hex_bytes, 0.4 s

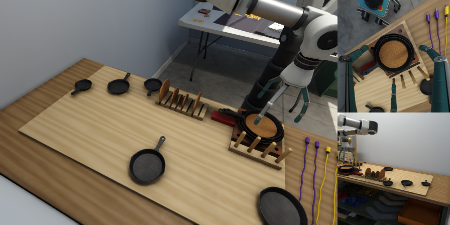R 416 457 447, 0 100 -1, 10 -1 -99, 168, tips 0 -91 200, 78 45 200, -79 46 199. Base. Camera 596, 4 73 68, 100 -6 0

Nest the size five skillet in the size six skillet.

7F68417A980080080012880083F7FF7C17DE8018337E87FF800800800
